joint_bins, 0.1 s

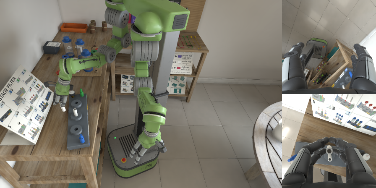R joints -35 -17 82 45 23 -112 160, 517 40 196, 38 -2 -92, -1 -100 2, 0, tips 19 -6 146, 18 7 146, -18 17 146, -18 -15 147. L joints 73 -43 96 65 106 164 -136, 180 511 221, 0 0 -100, 98 20 0, 126, tips 18 74 147, 18 -74 147, -18 -74 147, -18 74 147. Torso joints 830. Base. Camera 431 861 965, -35 -65 -68, -91 41 8

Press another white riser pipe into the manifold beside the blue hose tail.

118 133 124 124 123 132 133 0 128 128 128 128 128 128 128 128 128 128 128 128 128 128 128 128 128 128 128 255 128 128 128 128 128 128 128 128 128 128 128 128 128 128 128 128
